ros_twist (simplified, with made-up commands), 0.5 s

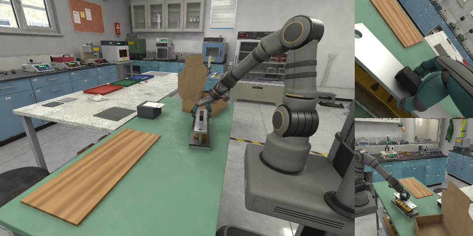R 392 -179 892, 2 0 -100, 98 19 2, 48, tips 13 8 104, 17 69 105, 3 69 105. Base. Camera 253 618 1224, 29 -88 -39, -95 -32 2

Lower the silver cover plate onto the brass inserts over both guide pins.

twist: {linear: {x: -0.001, y: 0.001, z: -0.019}, angular: {x: -0.01, y: 0.01, z: 0.00}}
gripper: {position: 0.033}
thumb: {thumb_x: 0.000, thumb_y: 0.000, thumb_z: 0.000}
index: {index_x: 0.000, index_y: 0.000, index_z: 0.000}
middle: {middle_x: 0.000, middle_y: 0.000, middle_z: 0.000}
cmd_vel: {linear: {x: 0.000, y: 0.000}, angular: {z: 0.000}}
